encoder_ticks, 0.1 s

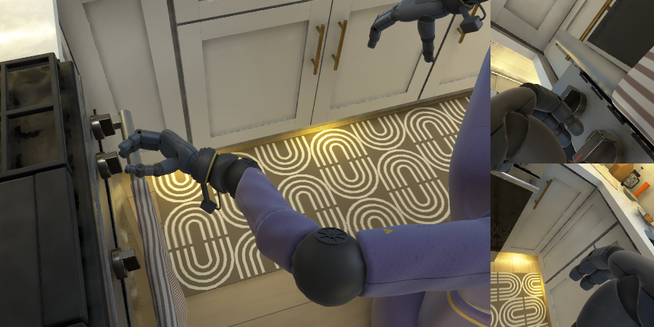R joints 145 19 -82 123 90 -98 104, 461 -27 925, 0 0 -100, 100 0 0, 83, tips 17 -11 104, 26 92 107, 7 92 107. L joints -57 139 51 90 -20 -67 33, 803 362 830, 64 74 21, -76 66 -1, 27, tips 17 -18 105, 26 -61 106, 7 -61 106. Torso joints 82. Camera 397 704 1500, 27 -52 -81, -88 -47 0
3697,2262,1114,3451,3077,937,3234,83,17,-11,104,26,92,107,7,92,107,1394,3625,2634,3075,1824,1285,2428,27,17,-18,105,26,-61,106,7,-61,106,82

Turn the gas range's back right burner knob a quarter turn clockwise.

3697,2262,1114,3451,3077,937,3234,83,17,-11,104,26,92,107,7,92,107,1391,3628,2633,3043,1819,1311,2442,21,17,-22,105,26,-57,106,7,-57,106,82
